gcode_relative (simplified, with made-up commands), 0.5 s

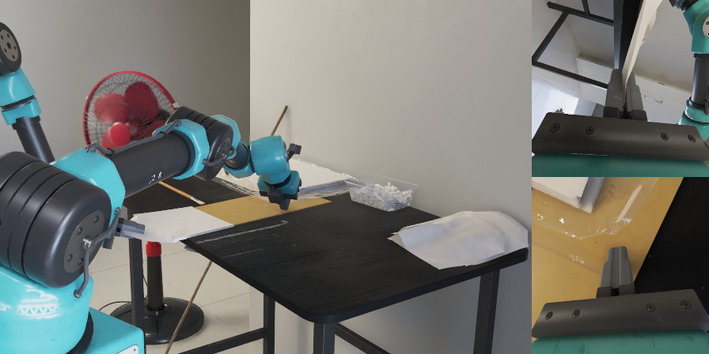R 929 94 24, 60 20 -77, 31 -95 0, 0. L 573 245 7, 68 -68 -26, 18 -19 97, 2. Camera -426 -889 532, 77 59 -26, 61 -79 1

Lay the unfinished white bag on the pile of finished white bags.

T1 G91 G1 X-0.1 Y-0.4 Z-0.1 A0.1 B-0.2 C0.0 S0.0
T2 G91 G1 X-23.6 Y5.7 Z1.3 A0.0 B0.0 C0.0 S4.9
